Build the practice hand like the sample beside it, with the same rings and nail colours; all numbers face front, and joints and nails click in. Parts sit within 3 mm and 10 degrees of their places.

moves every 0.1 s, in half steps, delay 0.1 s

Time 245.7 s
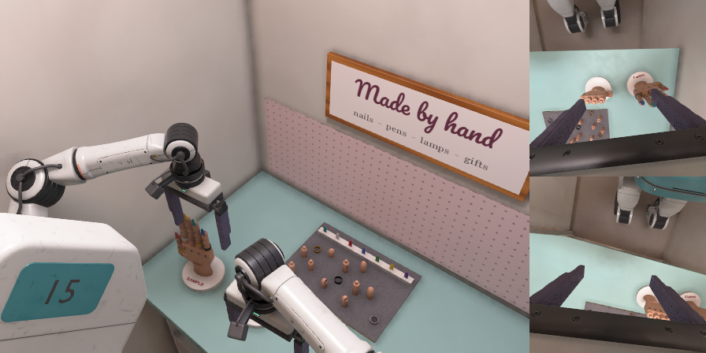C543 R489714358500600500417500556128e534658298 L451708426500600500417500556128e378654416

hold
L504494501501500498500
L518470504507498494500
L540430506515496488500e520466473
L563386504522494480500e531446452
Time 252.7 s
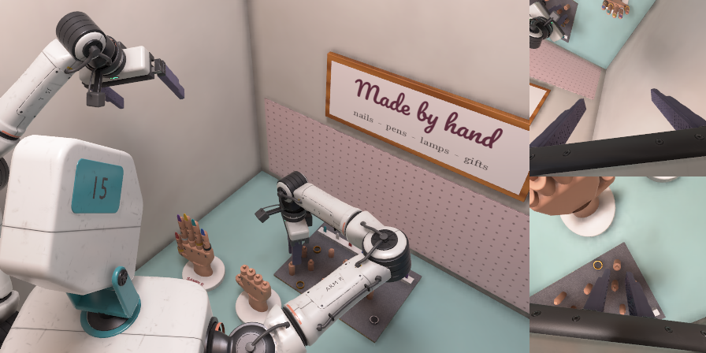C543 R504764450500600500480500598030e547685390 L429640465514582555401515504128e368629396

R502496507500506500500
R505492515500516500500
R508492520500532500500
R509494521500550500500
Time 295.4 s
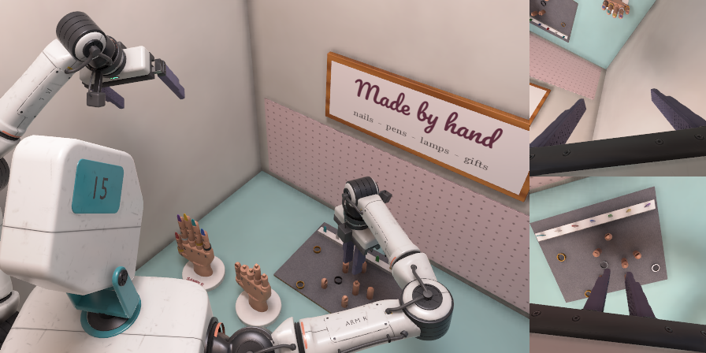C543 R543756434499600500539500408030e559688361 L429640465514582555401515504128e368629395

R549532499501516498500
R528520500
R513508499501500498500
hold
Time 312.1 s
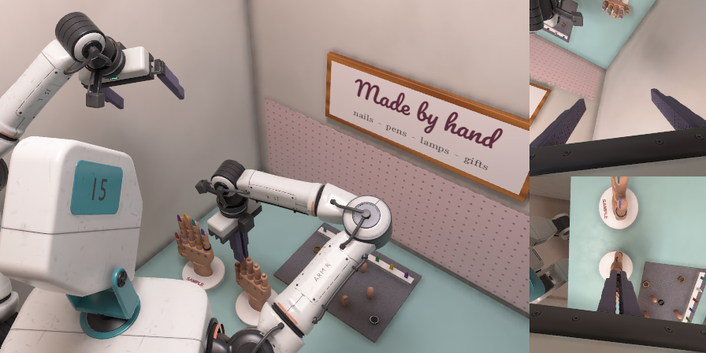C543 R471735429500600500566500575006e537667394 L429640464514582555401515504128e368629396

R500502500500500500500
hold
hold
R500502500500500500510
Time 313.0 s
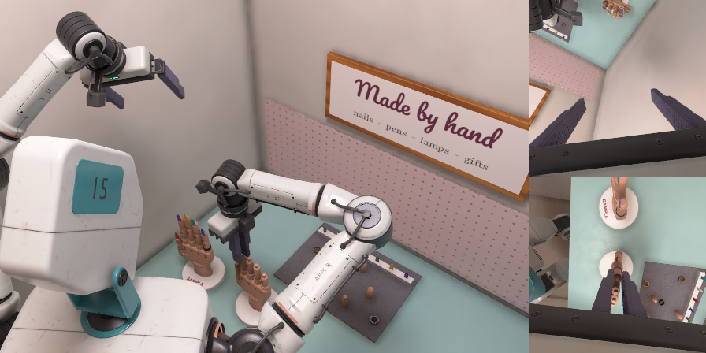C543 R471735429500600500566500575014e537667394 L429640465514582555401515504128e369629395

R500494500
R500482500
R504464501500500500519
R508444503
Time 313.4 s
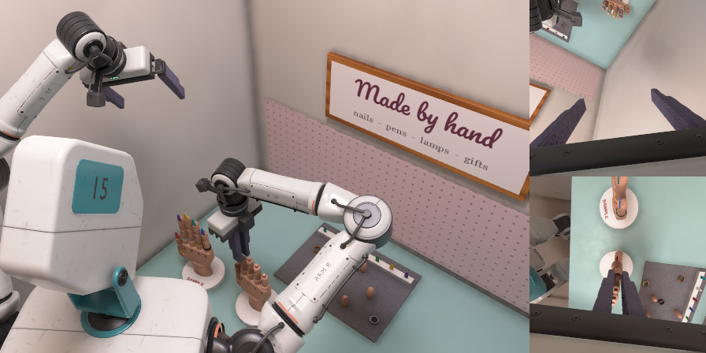C543 R471733429500600500566500575014e537666394 L429640465514582555401515504128e369629395

R523446506
R545466510e519496473
R567498516e533514467
R585530523e542536466
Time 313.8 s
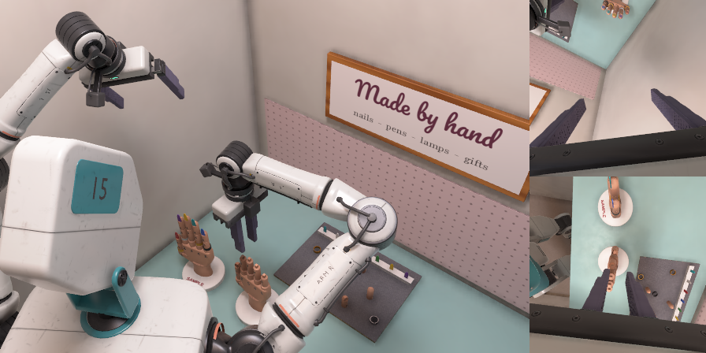C543 R477723430500600500566500575033e539664390 L429640465514582555401515504128e369630395

R592558523e545548465
R586578521e540550468
R574592519e534550472
R562602516e527548478
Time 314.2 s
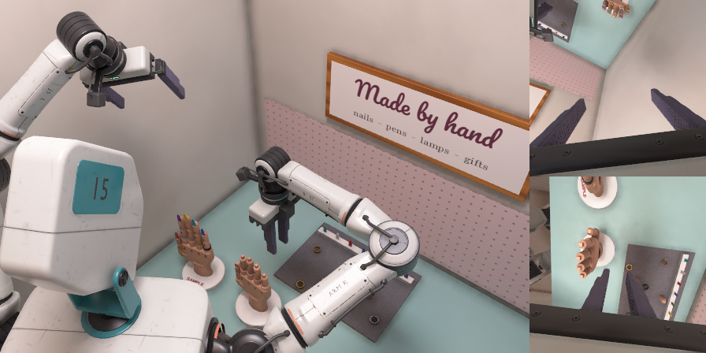C543 R496734435500600500566501575033e549673382 L429640465514582555401515504128e369630395

R546602513e517540487
R529596508
R514576503
R506548502
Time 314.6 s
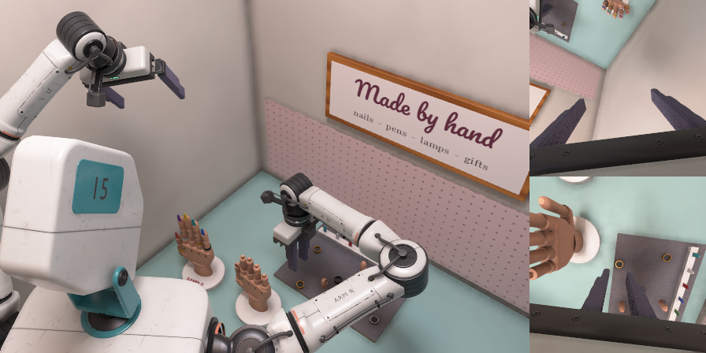C543 R507757438500600499566500575033e553683379 L429640465514582555401515504128e369629395

R502524501
R500510500
hold
hold
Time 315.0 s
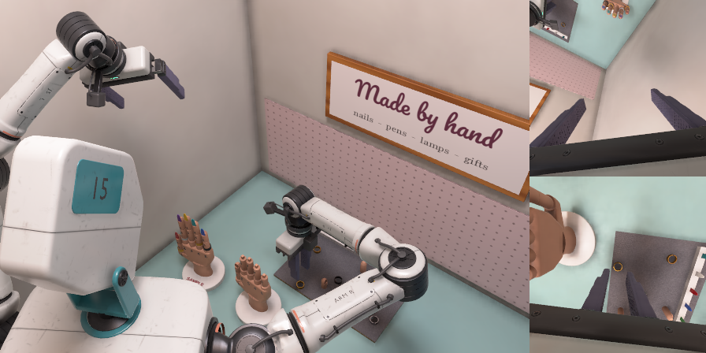C543 R507764438500600500566500575033e553685379 L429640465514582555401515504128e369629395

R500506500
R500516500
R500534500
R500548500
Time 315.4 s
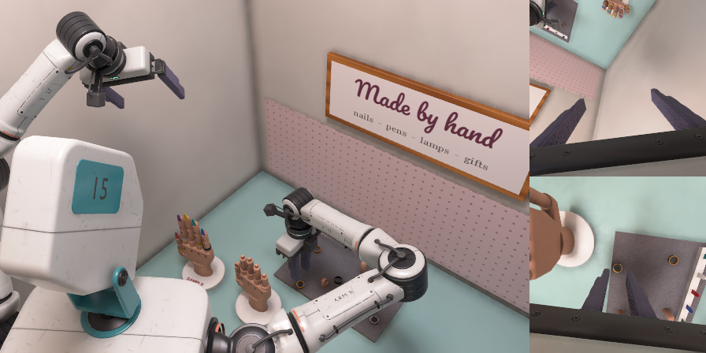C543 R507767438500600500566500575033e553686380 L429640465514582555401515504128e369629395

R500552500
R498548499
R499536502
R499522502e499500504
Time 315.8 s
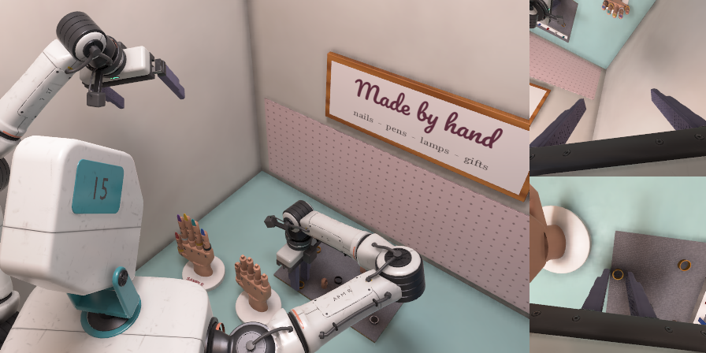C543 R507778438500600500566500575033e552690382 L429640465514582555401515504128e369629395

R500510500
R500502500
hold
R500500500500500500467
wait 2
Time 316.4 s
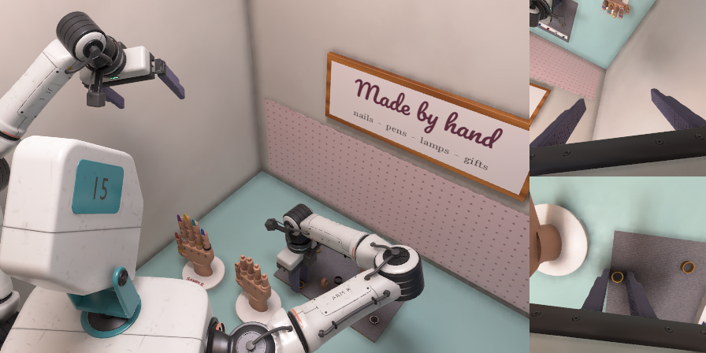C543 R507780438500600500566500575033e552690382 L429640465514582555401515504128e369629395

hold
hold
hold
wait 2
R500490500
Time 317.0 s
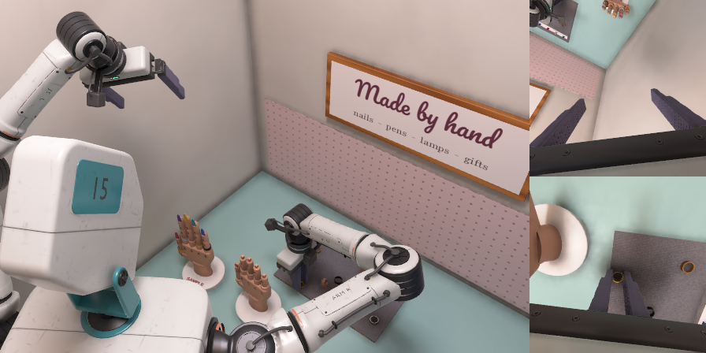C543 R507780438500600500566500575021e552690382 L429640465514582555401515504128e369629395

R498474499
R496448499
R494424500
R486406497
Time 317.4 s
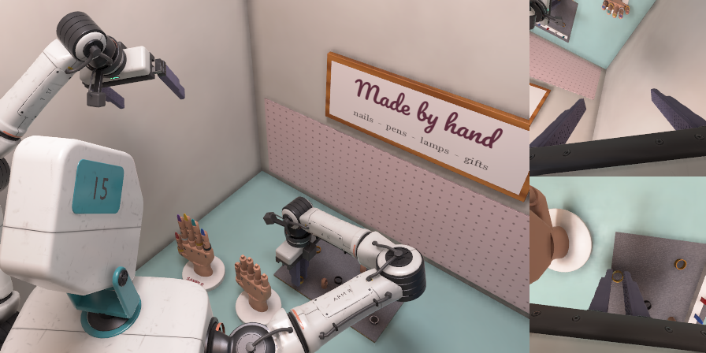C543 R507771438500600500566500575021e553688381 L429640465514582555401515504128e369629395

R476394495e494460498
R463392495e486454510
R453394494e479454518
R443400492e475454523
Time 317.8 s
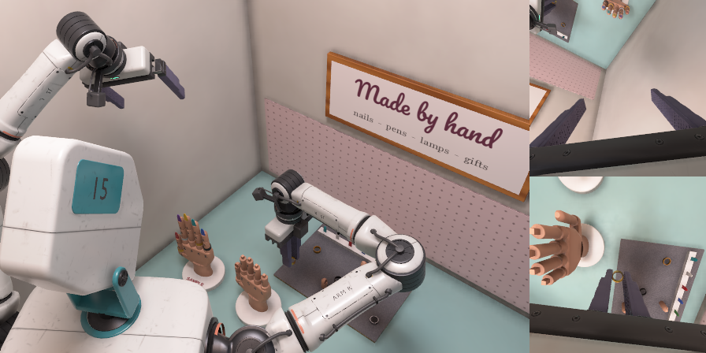C543 R500748437500600501566499575021e551680381 L429640465514582555401515504128e369629395

R433406492e466450530
R421416490e460450534
R415430488e453452536
R417454489e453460534
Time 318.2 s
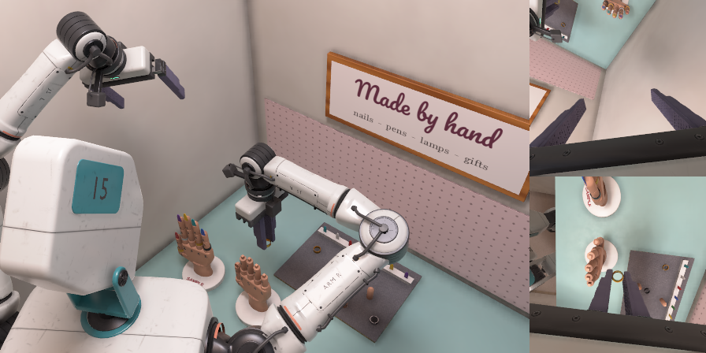C543 R484727435501600500566499575021e544669387 L429640465514582555401515504128e369629395

R422480491e456472533
R439512492e468488529
R457534495e482502521
R478538496e493510514
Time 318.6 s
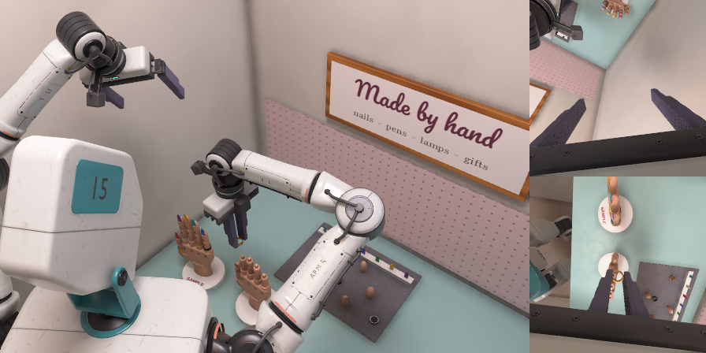C543 R469725433501600500566500575021e534662395 L429640465514582555401515504128e369629395

R492530499e500510506
R498516499
hold
R500500500
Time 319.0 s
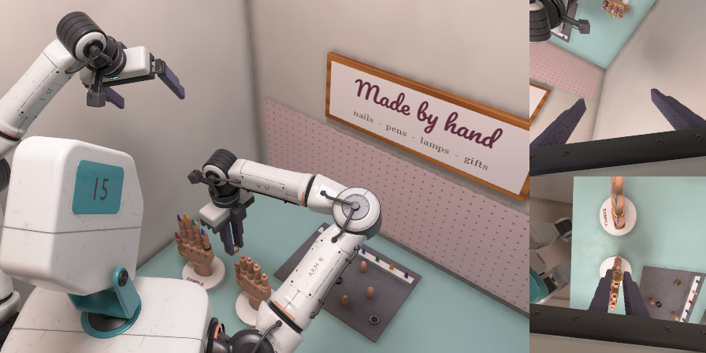C543 R467731433500600500566500575021e533664397 L429640465514582555401515504128e369630395

hold
R500502500
R500508500
R500520500
R501536503
R502548501
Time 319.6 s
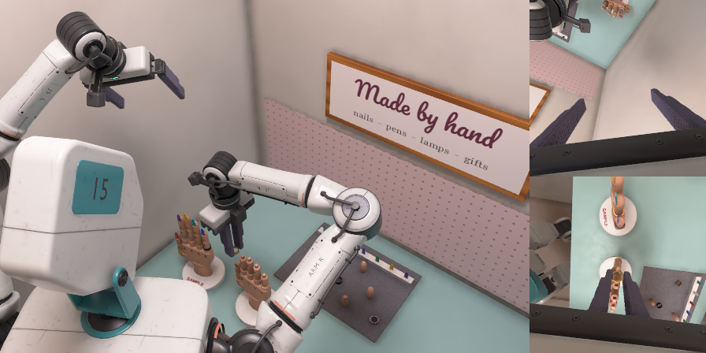C543 R467733433500600500566500575021e533665397 L429640465514582555401515504128e369630395

R500546500
R500538500
R500528500
R500520500
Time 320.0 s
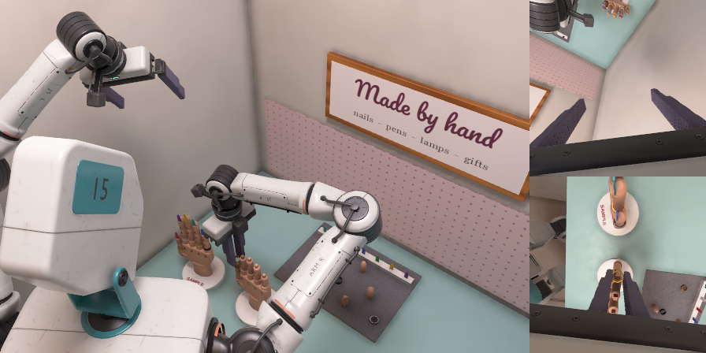C543 R467743433500600500566500575021e533669399 L429640465514582555401515504128e369630395

R500518500
R500520500
R500528500
R500538500
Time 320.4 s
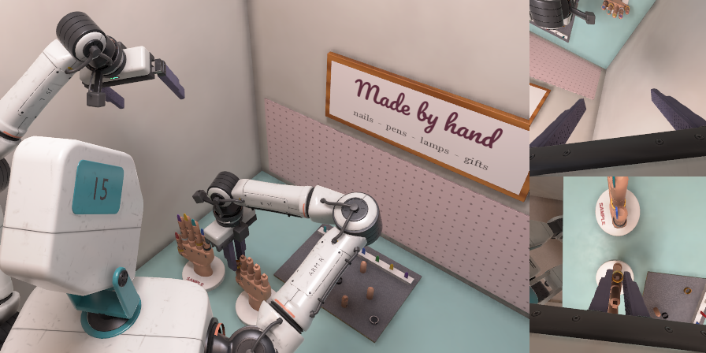C543 R467747433500600500566500575021e534671400 L429640465514582555401515504128e369630395

R501550498e499514508
R500554500e499516508
R500536500e500514506
R500520500e501508503
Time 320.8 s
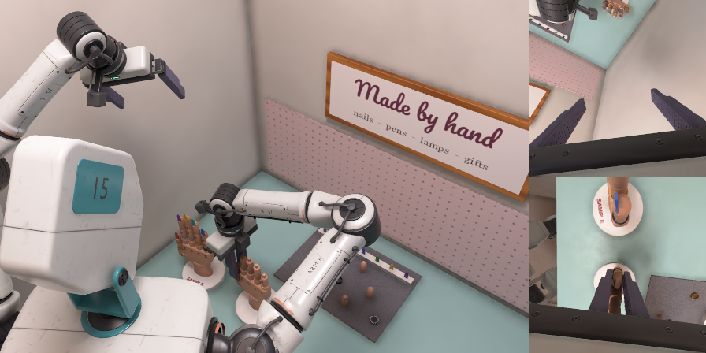C543 R467757433500600500566500575021e533674402 L429640465514582555401515504128e369630395

hold
R500502500
hold
hold
R500500500500500500510
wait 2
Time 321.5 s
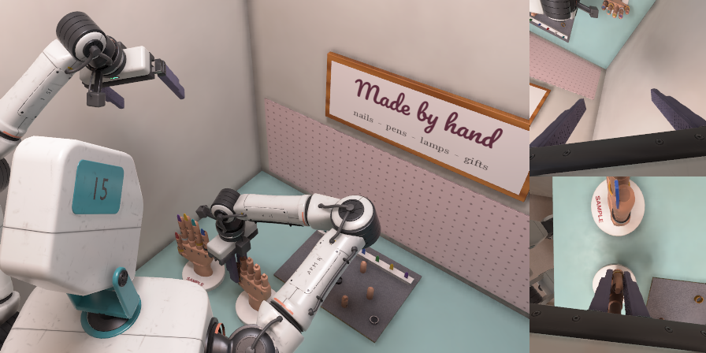C543 R467759433500600500566500575021e533675402 L429640465514582555401515504128e369630395

hold
hold
hold
R499494502
R499482502
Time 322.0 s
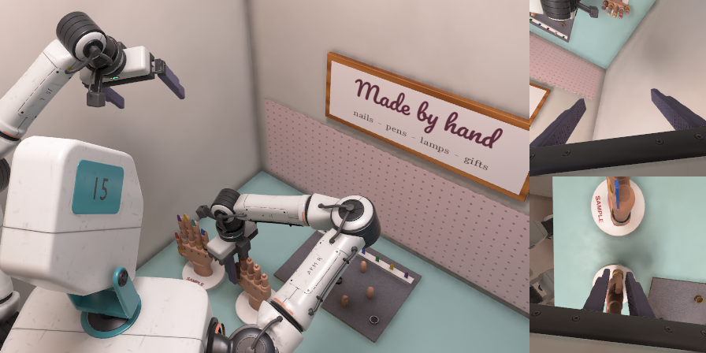C543 R467759433500600500566500575031e533675402 L429640465514582555401515504128e369630395

R500460500
R501434498
R502412501500500500485
R504394501
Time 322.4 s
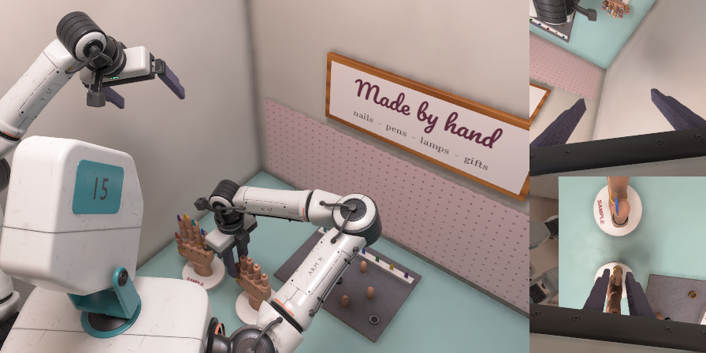C543 R467750433500600500566500575031e534672400 L429640465514582555401515504128e369630395

R509386503e498454476
R520388509e501458475
R532406516e504472478
R547434524e509488480
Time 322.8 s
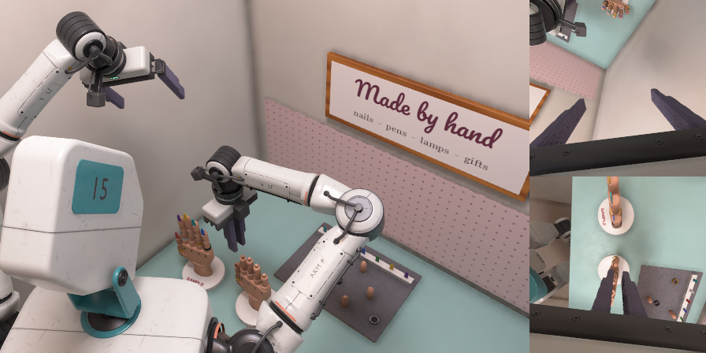C543 R469726434500600500566500575016e534663395 L429640465514582555401515504128e369629395

R564466530e520504482
R580498538500498500500e528518482
R589526543
R592548545
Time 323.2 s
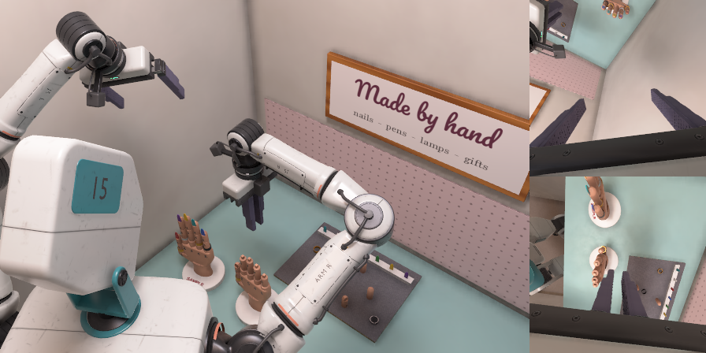C543 R483717440499600500565500576016e538663391 L429640465514582555401515504128e368629395

R590560544
R587568543
R585572542
R583574541
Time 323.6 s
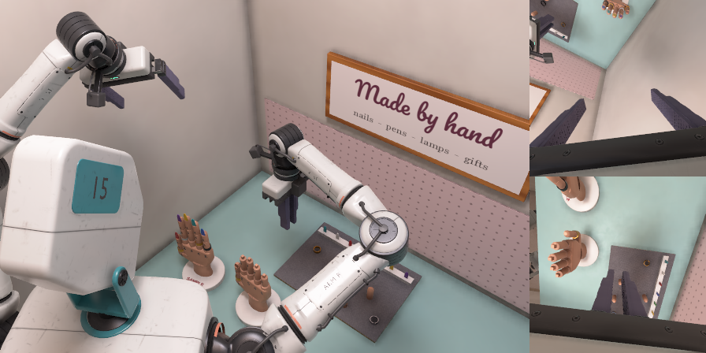C543 R503730450499600500565501576016e545673388 L429640465514582555401515504128e368629396

R581576540503498499500
R581576540e506526502
R581576540
R581574540
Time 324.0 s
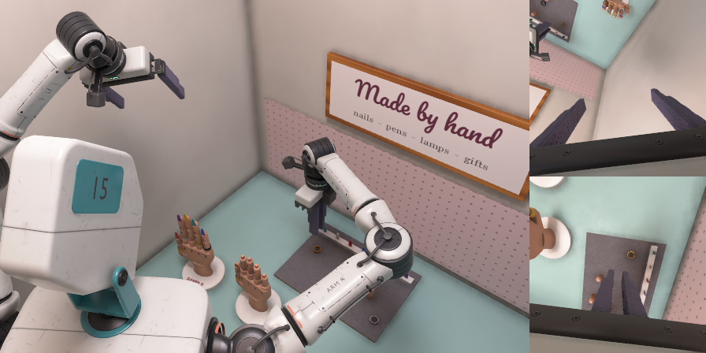C543 R522747459499600500565501576016e547680388 L429640465514582555401515504128e369629395

R579566540
R572552537
R555534531
R535518521
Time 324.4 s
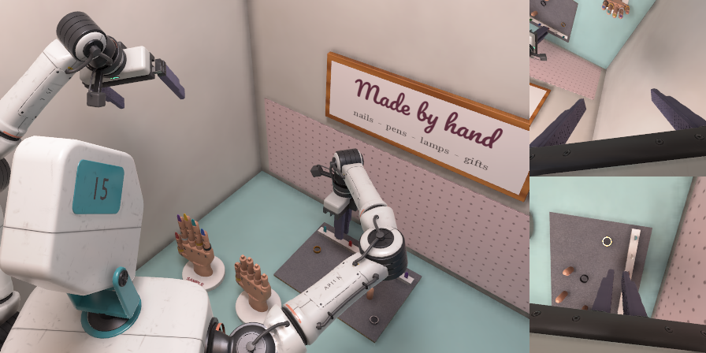C543 R540761467499600500565501576016e546687392 L429640465514582555401515504128e369630395

R519506513
hold
R499500502
hold
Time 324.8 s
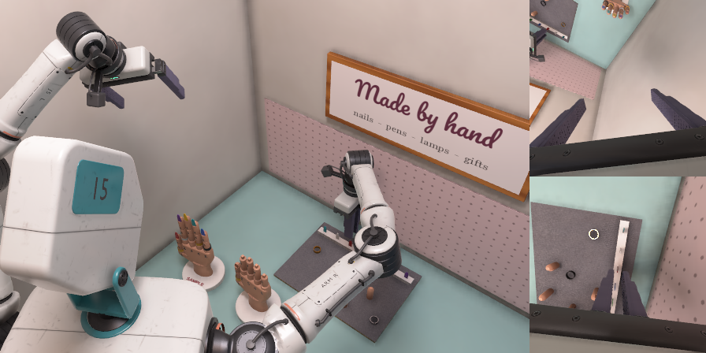C543 R545764470500600500564500576016e544689395 L429640465514582555401515504128e369630395

hold
R500508500
R500520500
R501536498
R500544500
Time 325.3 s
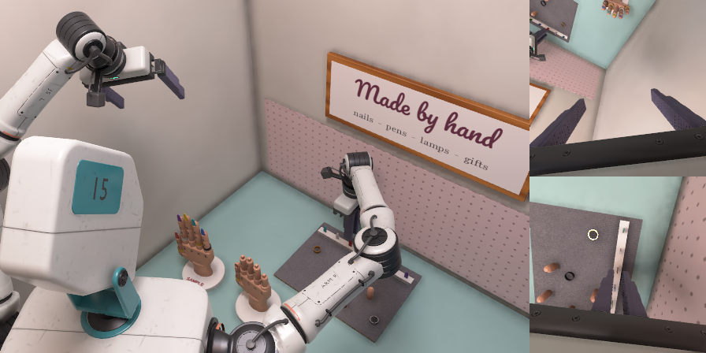C543 R545766470500600500565500576016e544690395 L429640465514582555401515504128e369630395

R500538500
R500524500
R500512500
hold
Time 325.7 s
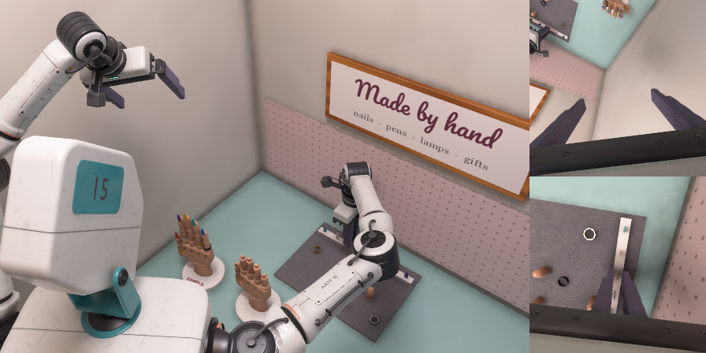C543 R545774470500600500564500576016e544693395 L429640465514582555401515504128e369630395

hold
R500500500500500500484
hold
hold
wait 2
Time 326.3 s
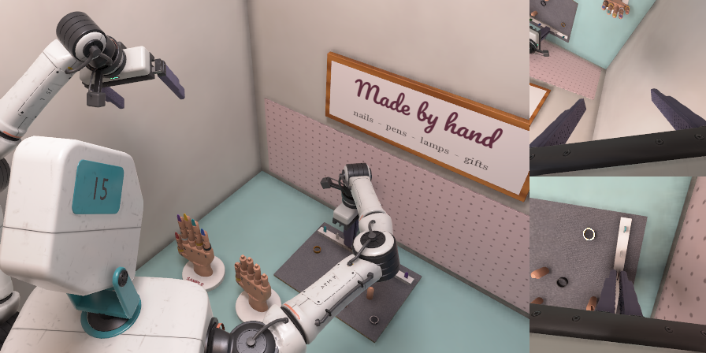C543 R545774470500600500564500576001e544693395 L429640465514582555401515504128e369630395

hold
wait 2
R500488500
R498472499
R488452493
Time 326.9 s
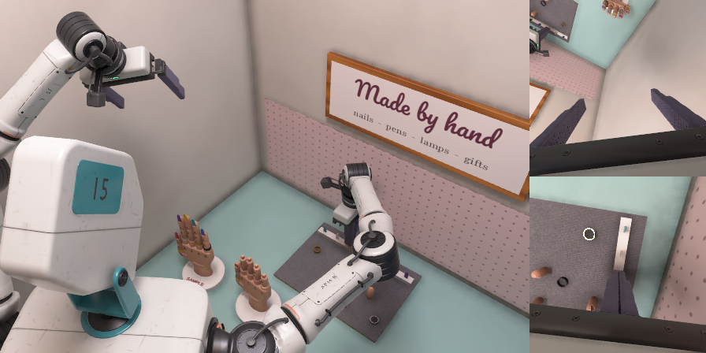C543 R545773470500600500565500576001e544693395 L429640465514582555401515504128e369630395

R473436486
R453422476e510456478
R433416469e509454476
R422418463
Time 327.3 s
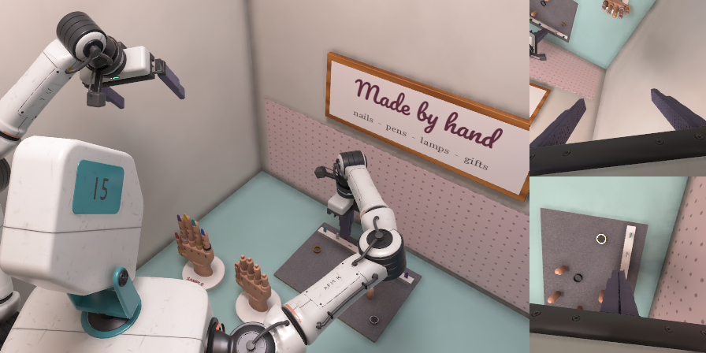C543 R539760467500600501565499576001e546686391 L429640465514582555401515504128e369630395

R419422460
R415426458
R411428457497502501500
R409432458
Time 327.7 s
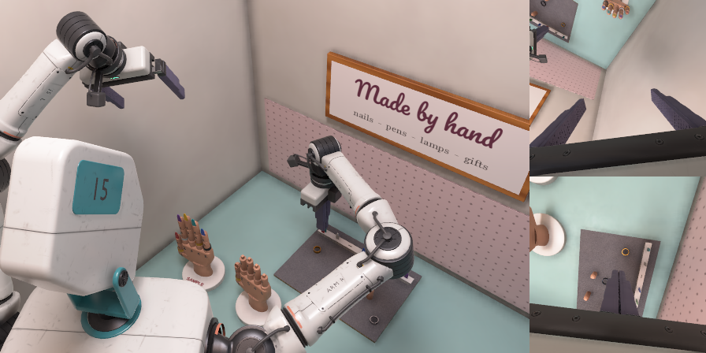C543 R521742458500600501565499576001e547678387 L429640465514582555401515504128e369630395

R407436457
R406440455
R402444453e474458512
R400452453
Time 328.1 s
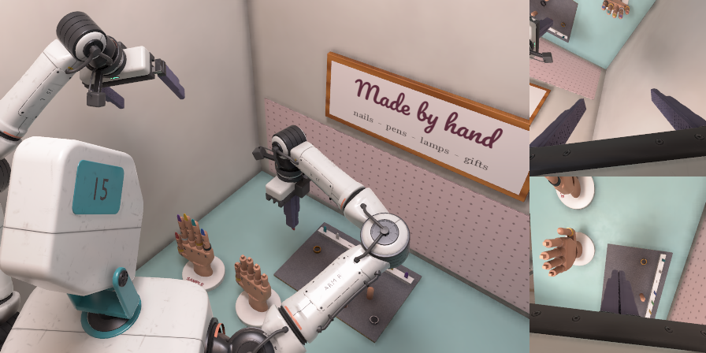C543 R500727449500600501565499576001e544671388 L429640465514582555401515504128e369630395

R398462452
R402480453
R410502456499502502500
R430528466
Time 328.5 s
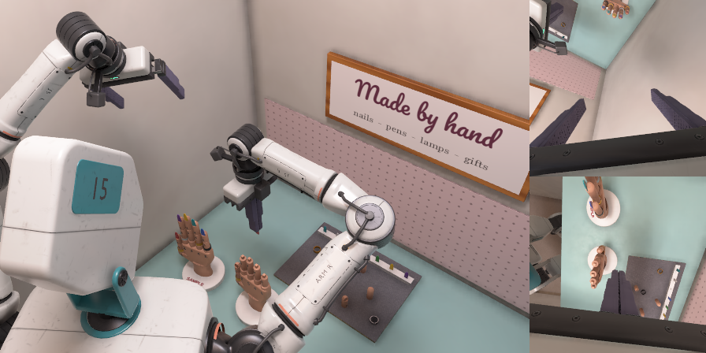C543 R478719438501600501565499576001e537663392 L429640465514582555401515504128e369629395

R451544478
R473544488e491504512
R489532496
R496514499
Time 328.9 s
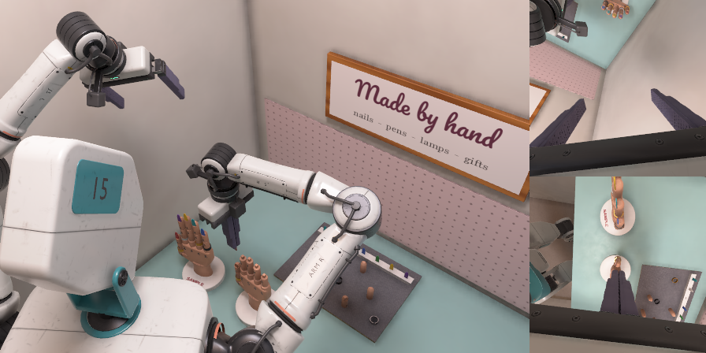C543 R467727432500600500566499575001e532662396 L429640465514582555401515504128e369629395

R500504500
hold
R500500500
R500502500
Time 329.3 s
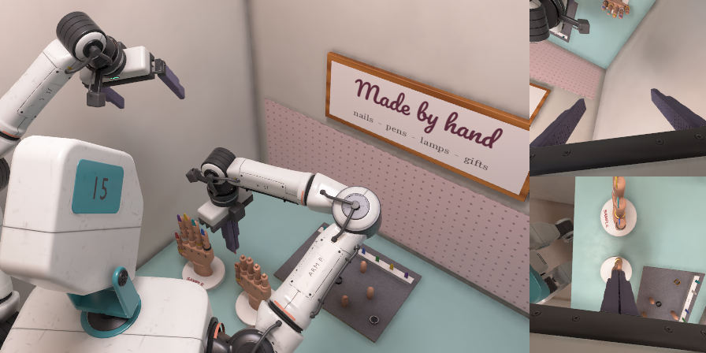C543 R466729432500600500566500575001e533663397 L429640465514582555401515504128e369629395

R500508500
R500516500
R498528499500498500500
R496538499
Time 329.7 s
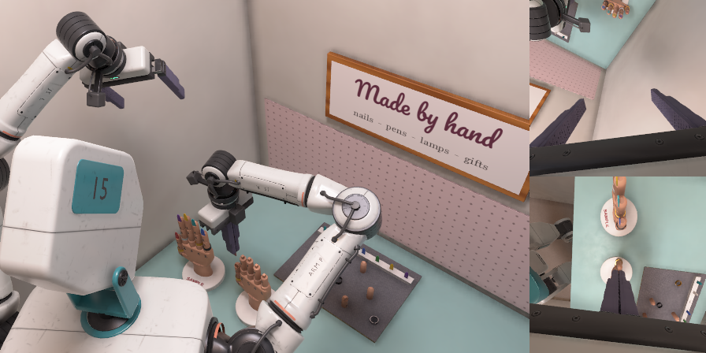C543 R466732432500600500566500575001e533664397 L429640465514582555401515504128e369629395

R496536499
R498530499
R500520500
R500514500
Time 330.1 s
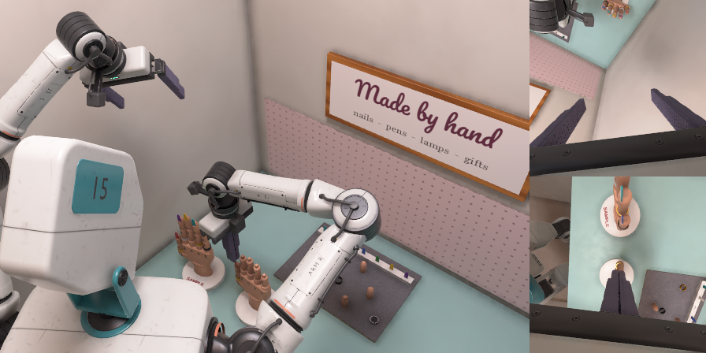C543 R465739432500600500565500576001e533667399 L429640465514582555401515504128e369629395

R502510501
R503510503
R503512503
R502514501
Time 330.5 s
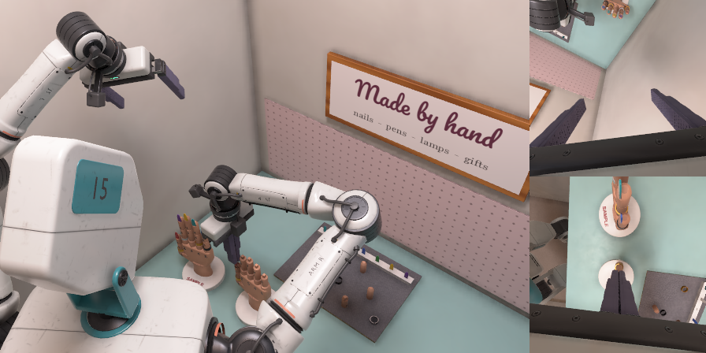C543 R466742432500600500565500576001e533668399 L429640465514582555401515504128e369629395

R501520498
R499522497500502500500
R498514499
hold
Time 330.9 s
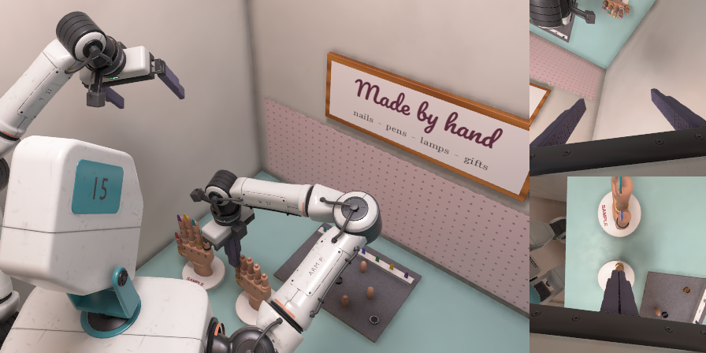C543 R466744432500600501566500575001e533670400 L429640465514582555401515504128e369629395

R502504501
R502498501
hold
hold
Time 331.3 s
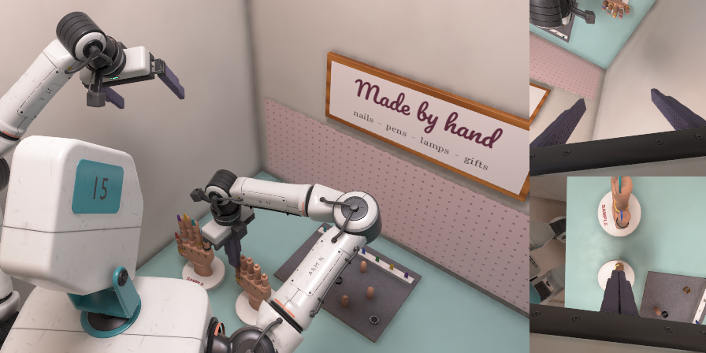C543 R466744432500600500566500575001e533670400 L429640465514582555401515504128e368629395

hold
hold
R499496502
hold
hold
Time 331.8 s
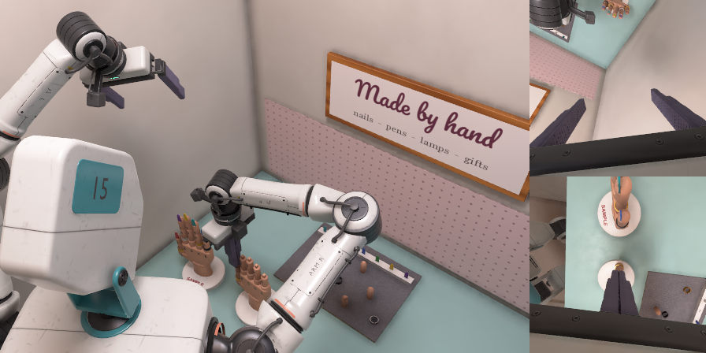C543 R466744432500600500566500575001e533670400 L429640465514582555401515504128e369629395

R500500500
hold
hold
hold
R500500500500500500512
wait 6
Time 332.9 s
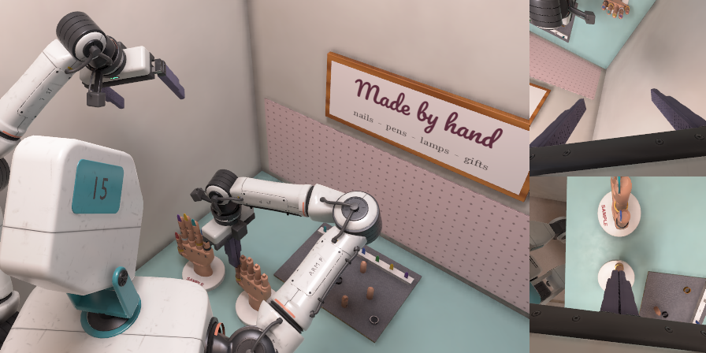C543 R466744432500600500566500575009e534670400 L429640465514582555401515504128e369629395

hold
hold
R500488500
R500474500
R500450500
